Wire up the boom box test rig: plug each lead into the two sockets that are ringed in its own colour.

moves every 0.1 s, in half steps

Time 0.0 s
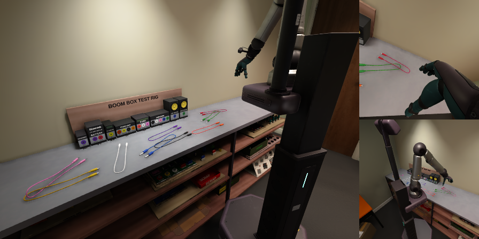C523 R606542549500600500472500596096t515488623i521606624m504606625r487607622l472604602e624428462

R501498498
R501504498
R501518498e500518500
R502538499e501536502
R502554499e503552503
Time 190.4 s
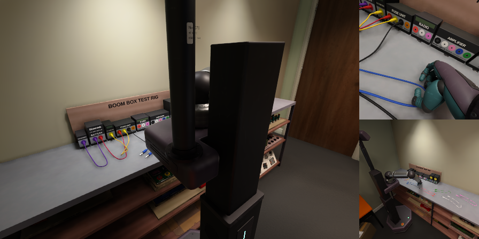C523 R476630490476594475429500570010t517530606i518565607m506543574r490540566l478539559e558517450

hold
hold
Rt500504501i500496501
hold
Ri501495500
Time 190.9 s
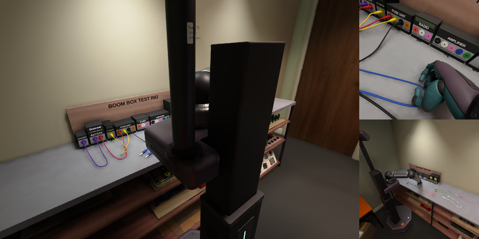C523 R476629490476594476429500570006t518532606i518563608m506543574r490540566l478539559e558517450

Rt500503500i501495500
Ri501495500
Rt499498500i500495500
Rt499496500i500495500
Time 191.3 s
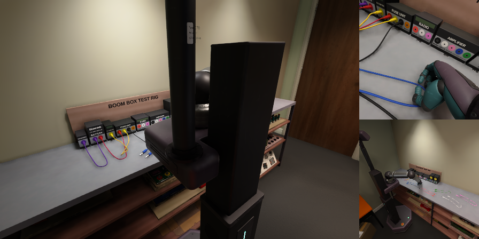C523 R476630490476594476429500570001t518534606i519557607m506543574r490540566l478539559e558517450

Ri500496501
Ri501496501
R501502496t500500501i500501500
Rt500504500i500498499m500500499r500500499l501500499
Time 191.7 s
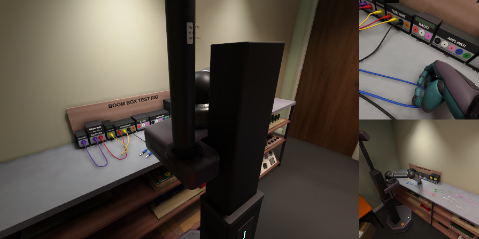C523 R476630490476594476429500570002t518532606i519553607m506543574r490540566l478539559e558517450

Rt500506498i500496497m500500497r500500497l501500497
Rt501506498
Rt500505498i501496498m500500497r500500497
Rt500504499i501496499m500500497r500500497l501501497
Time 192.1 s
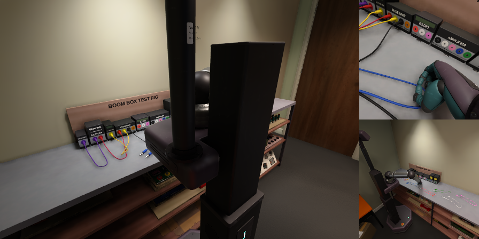C523 R476630490476594475429500570000t518536604i520551606m506543570r490540563l479539556e558517450

Rm500500497
Rt500505499m500500497r500500497
Ri500495498m500500497r500501497l500500498
R499498498t500507497i500494497m500500497l500500498
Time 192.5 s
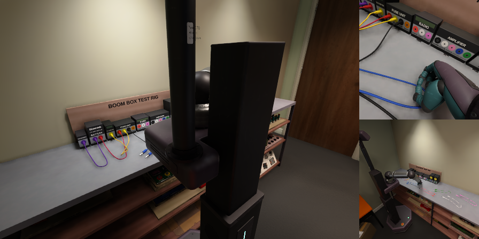C523 R476630490476594475429500570000t518536605i519550607m506543566r490540559l479540553e558517450

R499490498t500510496i501491495m500500497r500501498
R499478498t501511495m500501498r500501498l500501499
R499454496502502501500i502490494m500501498l500501499
R498432493502508501500t500508496i501493495r500501498
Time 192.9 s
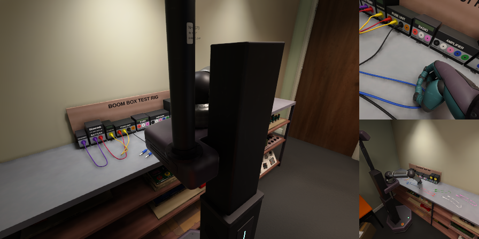C523 R476625490476594476429500571000t518537606i520550607m506544564r490541557l479541552e558515450

R493406488500526500500t500506498i500495497m500501499l500501499
R487384480500546500500r499501499
R481366470500564500500r499501499
R479358463500576500500t500507497i501494496
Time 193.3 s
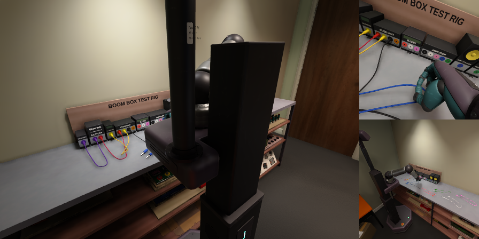C523 R474606487470594483451500587000t518537607i519550608m506545563r490542556l478542551e556496445

R477354461500582500500t501508496i502492495e420332437
R476354460500584500500t501509495i502491494
R478358459500584500500t501510494i502490493
R477362461500580500500t501512493i502489492
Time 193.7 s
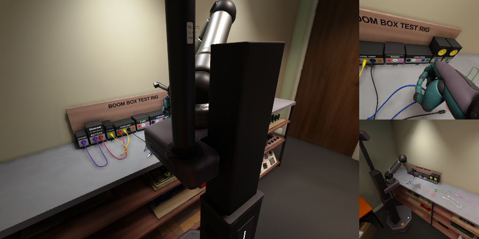C523 R470582482466594499497500600000t518537607i520550608m506545563r490543556l478542551e541467433

R479372463500576500500
R477378469500570500500i502489492e366394352
R477380471500566500500e401424359
R475376470500568500500
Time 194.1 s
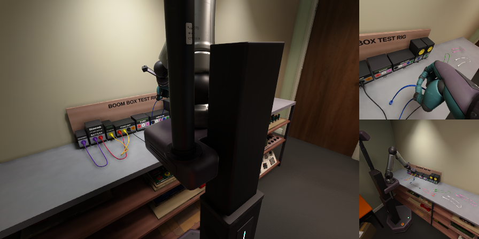C523 R466561477469594514538499592000t518537607i520550608m506545563r490543556l478542551e518447409

R477370469500572500500
R487368472499576502500
R505370483498574501500
R538398504498556501500
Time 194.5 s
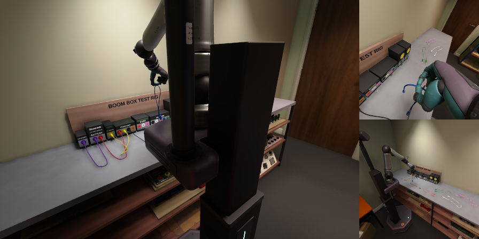C523 R466540474477594526574499567000t518537607i519550608m506545563r490543556l478542551e513442393

R571434529498536501500
R599468549
R609486558
R612494561t501511494i502490493
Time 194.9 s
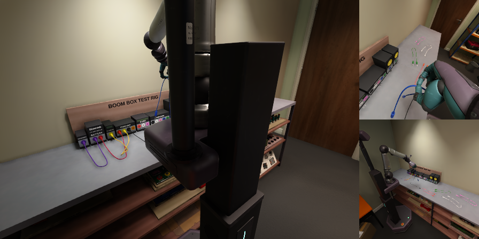C523 R481534481480594528581500559000t518537607i519550608m506545563r490543556l478542551e514441386

R612498559500500500500t500507496i501493495
R614498560t500506497i501494496r500501500
R613498557
R613498557
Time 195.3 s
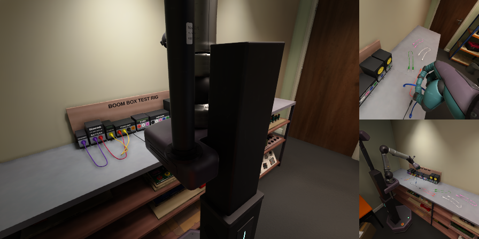C523 R500534491480594527581500559000t518537607i521550608m506545563r490543556l478542551e516441387

R609498556
R595498548
R575500537
R548498521
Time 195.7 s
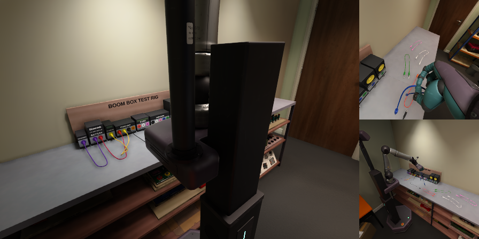C523 R515534499480594527581500559000t518537607i521550608m506545563r490543556l478542551e519442391

hold
R508498502
hold
hold
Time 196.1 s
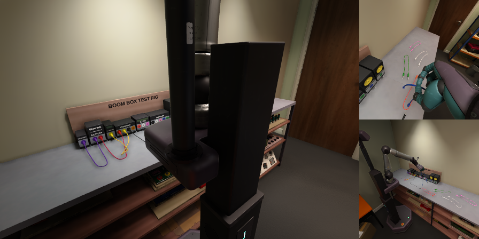C523 R517534500480594528581500559000t518537607i521550608m506545563r490543556l478542551e519442392

hold
hold
hold
hold
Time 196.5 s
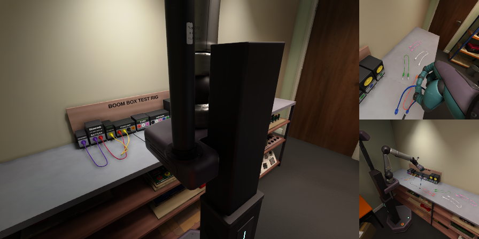C523 R517534500480594528581500559000t518537607i521550608m506545563r490543556l478542551e519442392

R502500499 B500499500
B500496500
B500490500
B500483500
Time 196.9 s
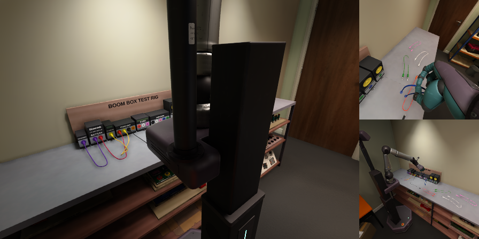C523 R519534501480594528581500559000t518537607i521550608m506545563r490543556l478542551e521442393

B500476501
B500469501
B499463501
B499457500
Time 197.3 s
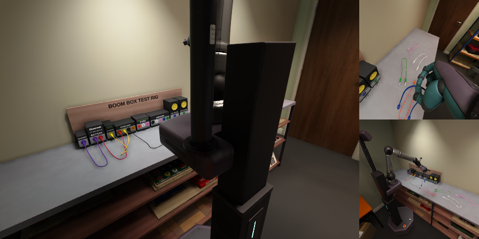C523 R530534509480594528581500559000t518537607i521550608m506545563r490543556l478542551e531442400

B499452501
B500447501
B500442501
B499437501
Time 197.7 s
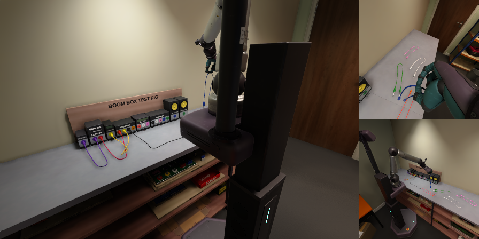C523 R548534522480594528581500559000t518537607i521550608m506545563r490543556l478542551e548442412

B499434501
B499431501
B499428501
B499426502
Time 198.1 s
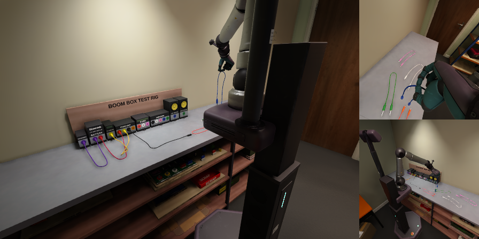C523 R572534539480594528580500560000t518537607i521550608m506545563r490543556l478542551e572442428

B500425502
B500424501
B499424501
B499424501
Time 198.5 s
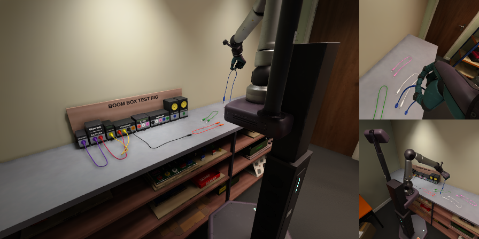C523 R597534557479594527580500560000t518537607i521550608m506545563r490543556l478542551e598442447

B499426501
R501498498 B499427501
B499430501
B500433501
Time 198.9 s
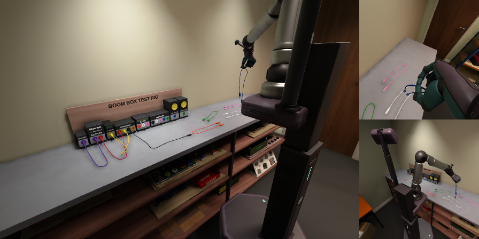C523 R621534575479594527580500560000t518537607i521550608m506545563r490543556l478542551e623442464

B500437501
B500441502
B499445501
B499450501
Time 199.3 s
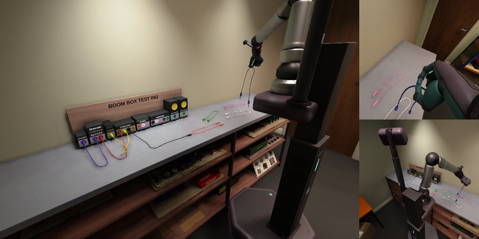C523 R641534589479594527580500560000t518537607i521550608m506545563r490543556l478542551e643442479

B499456501
B500462501
B500468500
B500474500
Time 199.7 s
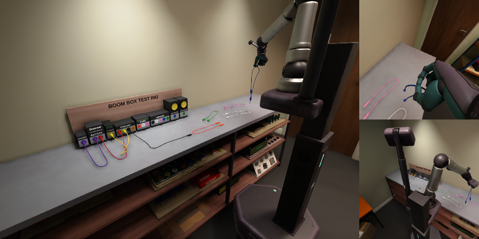C523 R653534598479594527580500561000t518537607i521550608m506545563r490543556l478542551e656442489

B500481500
B500488501
hold
hold
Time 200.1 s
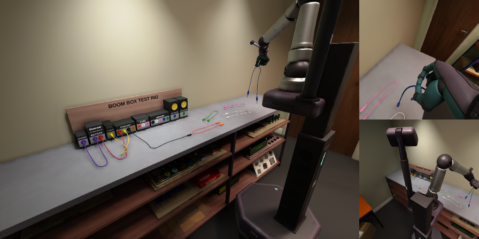C523 R656534601479594527579500561000t518537607i521550608m506545563r490543556l478542551e661442492

hold
hold
hold
hold
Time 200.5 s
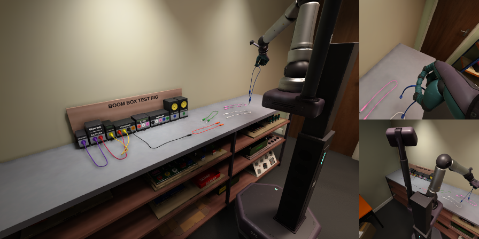C523 R656534600479594527579500561000t518537607i521550608m506545563r490543556l478542551e661442492

R504516501
R509538506
R517568515
R525588523
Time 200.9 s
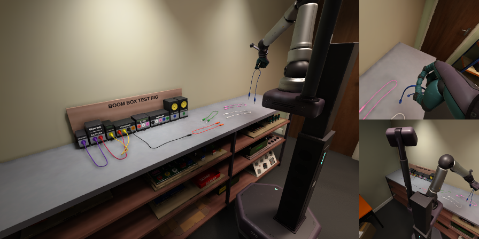C523 R657541602479594527580500561000t518537607i521550608m506545563r490543556l478542551e662443496

R539598531
R552596539
R566588547t500507496i500493495
R577582554t500509496i500492495
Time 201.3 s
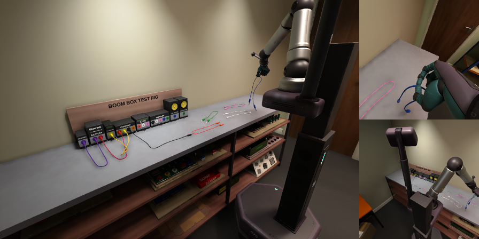C523 R666557609479594527579500561000t519537607i521550608m506545563r490543556l478542551e666448510

R582578555t500510495i500491494
R580580555t500511494i500491493
R577582552t501512493i501489492
R573586551
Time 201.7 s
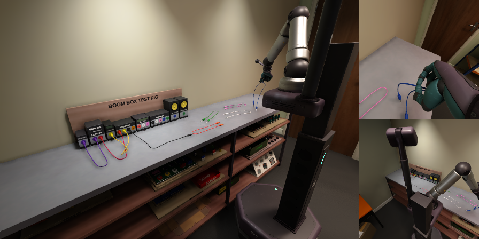C523 R680571619479594527579501561000t518537607i520550608m506545563r490543556l478542551e671457524

R572590548
R569594545e543578572
R567596545e548582567
R565596542e550588561
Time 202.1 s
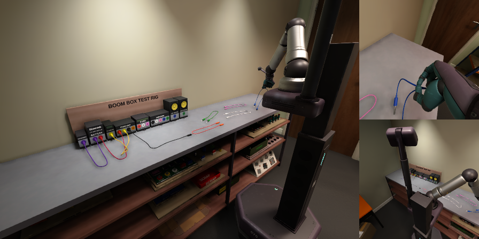C523 R691587627479594527579501561000t518537607i519550608m506545563r490543556l478542551e678470537

R563594544e547590554
R561594541
R561590541
R559586541
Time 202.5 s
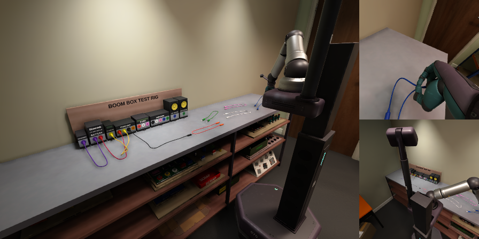C523 R701604634479594527579501561000t518537607i519550608m506545563r490543556l478542551e685485546

R559580541
R559574541
R557568540e508588531
R556562540e525592521
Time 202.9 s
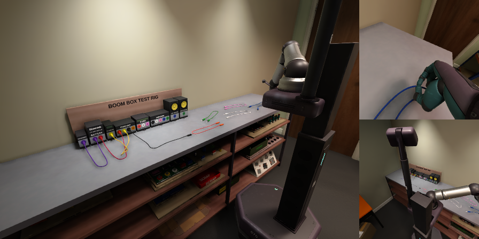C523 R711617641479594527579501561000t518537607i519550608m506545563r490543556l478542551e687500552

R556560540e548598507
R556556540
R551546534
R539534525
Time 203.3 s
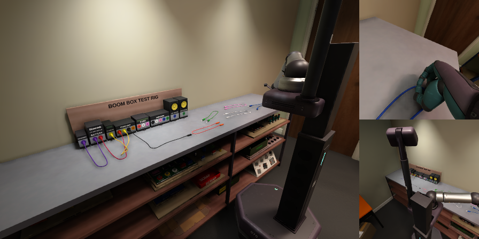C523 R720626648479594527580501561000t518537607i519550608m506545563r490543556l478542551e696517552

R524520513
R511508505t501509495i502491494
Rt500506497i501494496
hold
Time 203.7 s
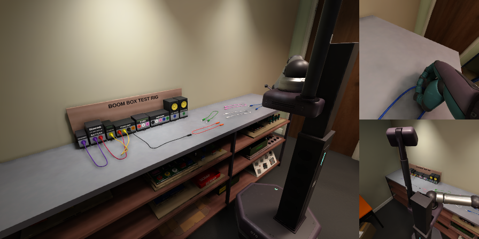C523 R722628650479594527579500561000t518537607i519550609m506545563r490543556l478542551e699523551

hold
hold
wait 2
R497496495
hold
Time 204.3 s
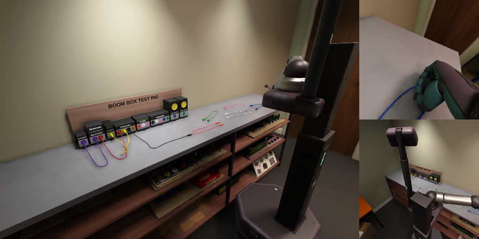C523 R722628649479594527580500561000t518537607i519550609m506545563r490543556l478542551e699523551

hold
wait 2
Rt500505497i501496496m500500501r500500501l500500501
Rt500498498i500505498m500501503r500500503l501499503
Rt499490500i498515499m500497507r500496506l501498507
